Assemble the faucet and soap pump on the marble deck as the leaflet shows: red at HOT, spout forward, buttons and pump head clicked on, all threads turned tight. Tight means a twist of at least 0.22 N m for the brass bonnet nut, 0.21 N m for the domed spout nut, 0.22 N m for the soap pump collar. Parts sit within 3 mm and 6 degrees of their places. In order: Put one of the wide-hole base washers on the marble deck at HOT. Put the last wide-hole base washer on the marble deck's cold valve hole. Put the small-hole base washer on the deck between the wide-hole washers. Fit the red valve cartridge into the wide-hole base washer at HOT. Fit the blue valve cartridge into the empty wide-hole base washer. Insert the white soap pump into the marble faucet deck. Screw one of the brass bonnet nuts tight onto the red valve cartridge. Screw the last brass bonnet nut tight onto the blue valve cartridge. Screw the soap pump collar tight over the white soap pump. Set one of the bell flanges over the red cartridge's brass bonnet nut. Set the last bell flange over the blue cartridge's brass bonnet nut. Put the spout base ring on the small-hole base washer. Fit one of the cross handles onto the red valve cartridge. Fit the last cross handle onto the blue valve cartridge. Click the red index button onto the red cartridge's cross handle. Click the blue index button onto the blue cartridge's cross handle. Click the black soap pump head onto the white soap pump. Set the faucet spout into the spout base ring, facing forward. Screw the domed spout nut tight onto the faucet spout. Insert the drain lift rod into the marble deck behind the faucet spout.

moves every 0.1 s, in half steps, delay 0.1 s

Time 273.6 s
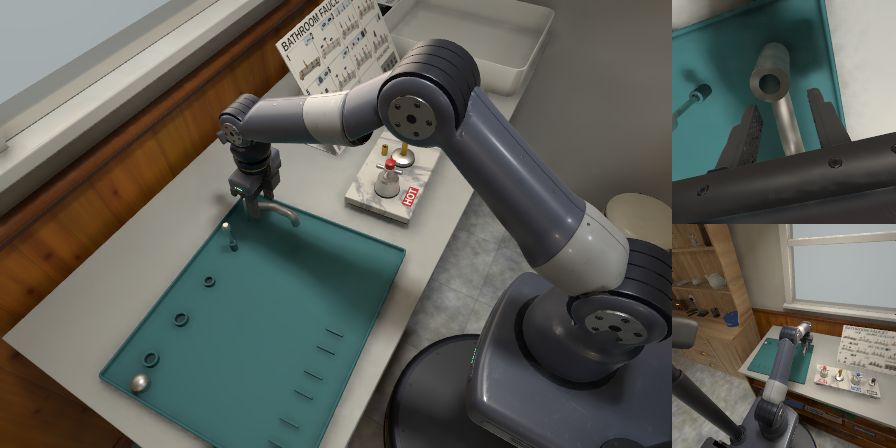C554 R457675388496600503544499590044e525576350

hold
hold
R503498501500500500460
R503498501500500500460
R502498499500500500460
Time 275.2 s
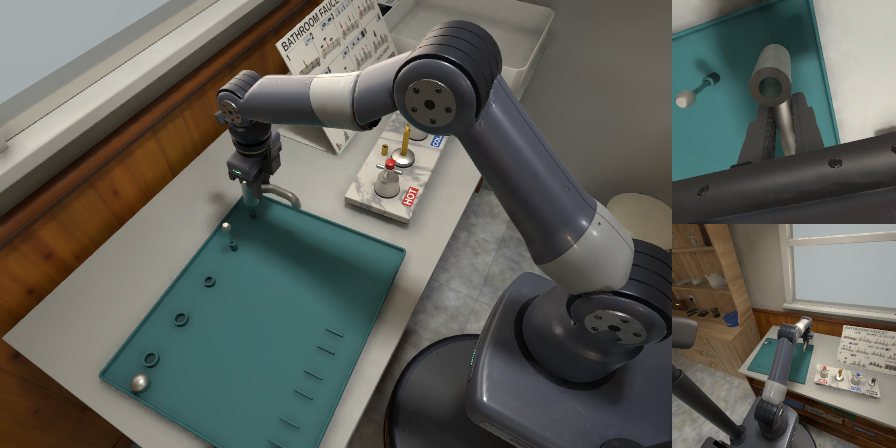C554 R460662389495600503543499590018e531568348

R613454545
R616460548498500497500
R619462548
R619462548
R616462548498500497500
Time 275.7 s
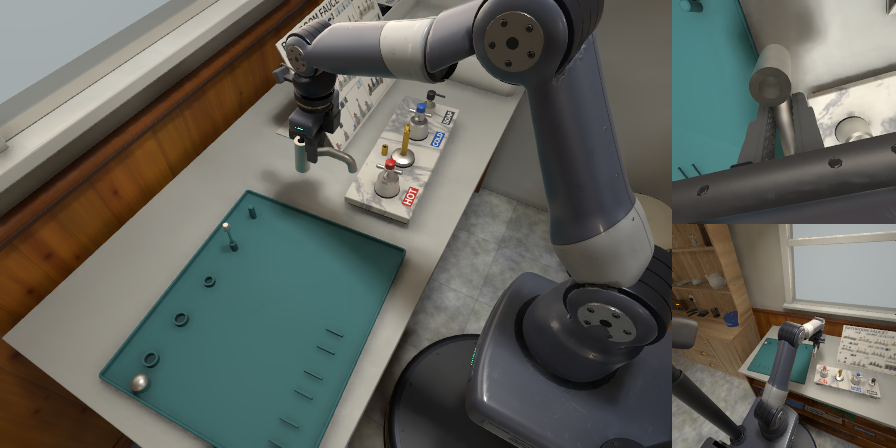C554 R490649402496600502543500590018e550553349

R616462548
R619462548
R619460548501498497500
R615462546500498496500
R611472546
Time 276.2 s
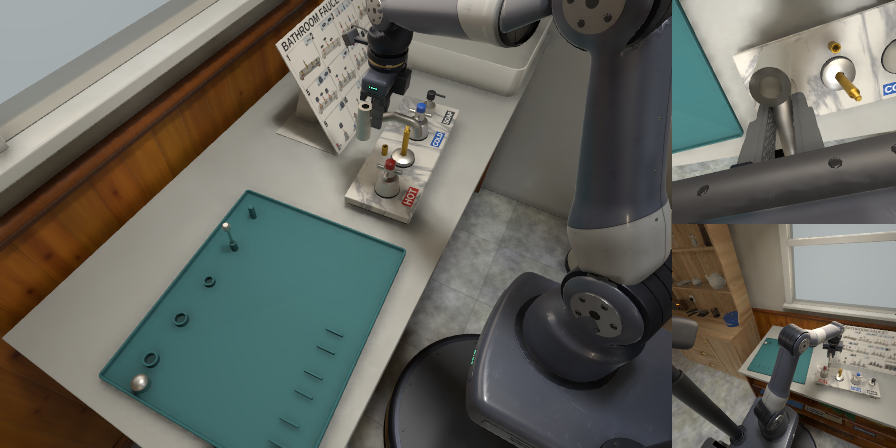C554 R522639415498600501543500590018e567546349

R604486543
R570508528499500498500
R533526513
R509522504
hold
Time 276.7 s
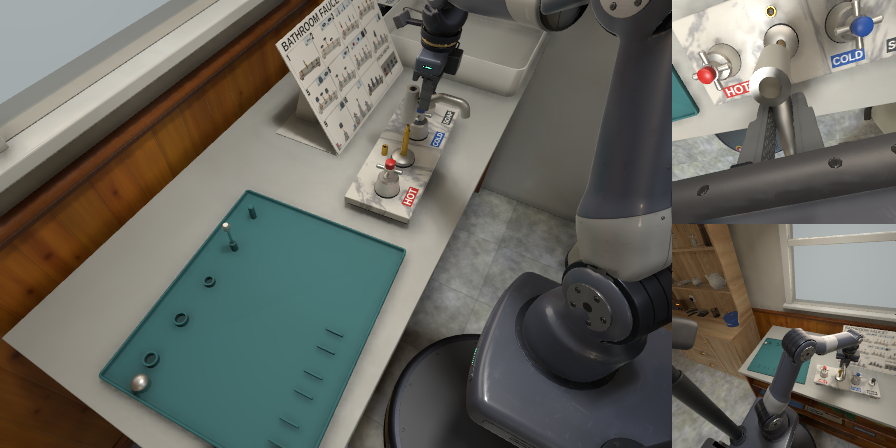C554 R543638424499600500543501590018e575545352

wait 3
R502498499
hold
hold
R499498498
hold
hold
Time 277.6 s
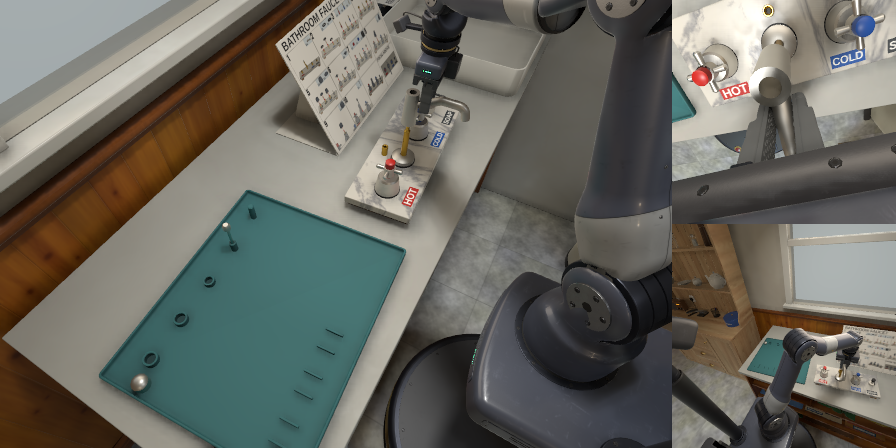C554 R543639424500600500543500590018e574545353

R502498499
R502504499
R502514499499502498500
R500522500
R499526498
R501528497
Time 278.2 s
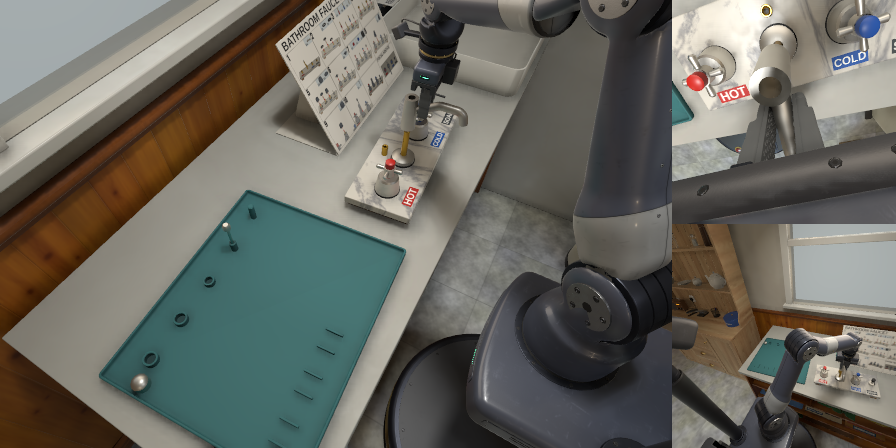C554 R543643425500600499543500590018e574546354

R502530499
R500538500
R500548500
R500554500
R500552500
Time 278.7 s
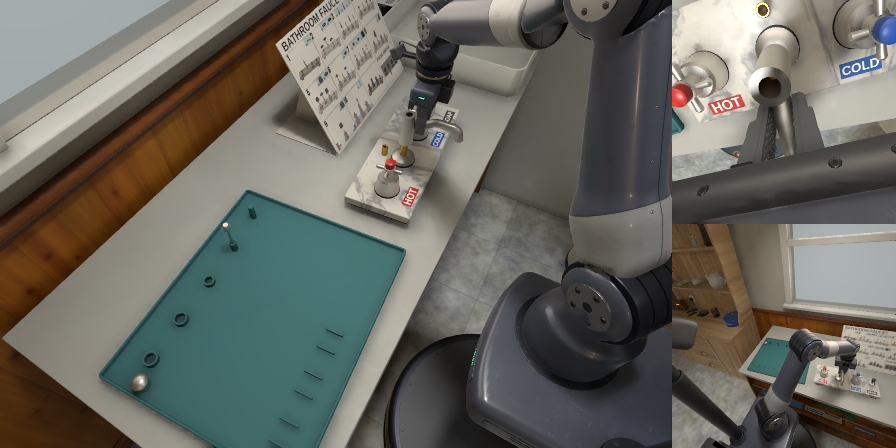C554 R543655424500600499543501590018e572549358

R500542500
R500526500
R500512500
hold
hold
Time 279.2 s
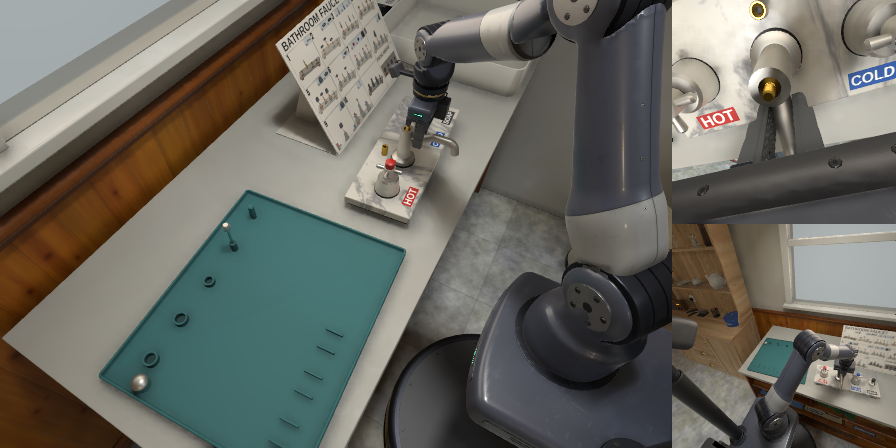C554 R543663424500600499543501590018e570552362

R500498500
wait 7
R500500500500500500514
hold
hold
hold
R501494497
R502480499
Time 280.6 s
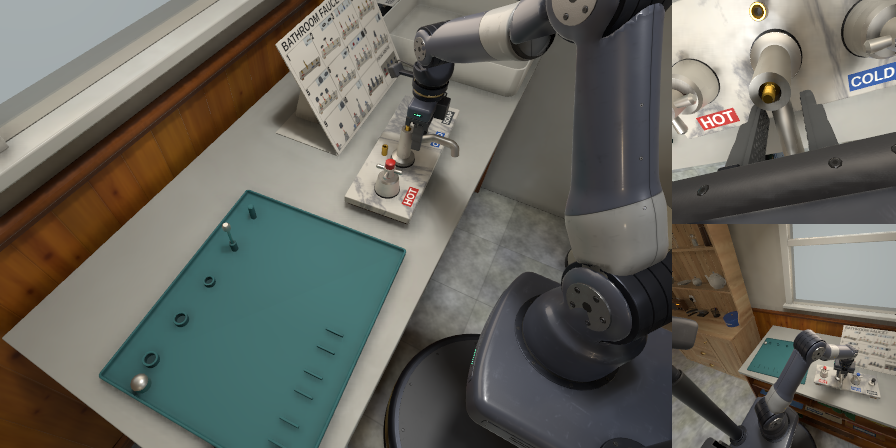C554 R543663424500600499543501590032e570552362

R502462499
R502442499
R501432497
R501442497
R500460500
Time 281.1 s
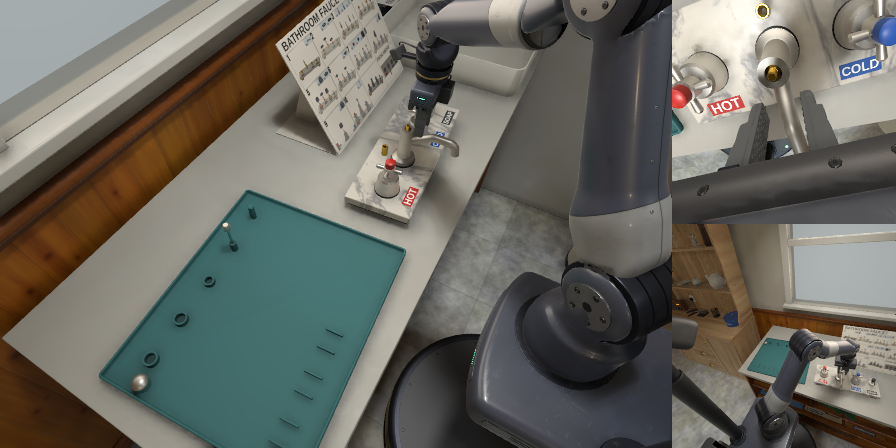C554 R543652424500600499543500590032e572548357

R500480500
hold
hold
hold
B500505500
B501518500
